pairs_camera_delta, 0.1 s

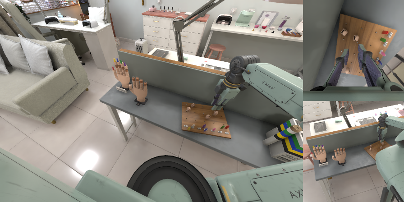R 355 22 606, 0 66 75, 5 75 -66, 25. Base. Camera 565, 0 -66 -75

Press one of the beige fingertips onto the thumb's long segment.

position x=+27 y=+16 z=+9 rotation rx=+0.0 ry=+3.5 rz=+3.3 | base forward=+0 left=+0 turn_left=+0.0
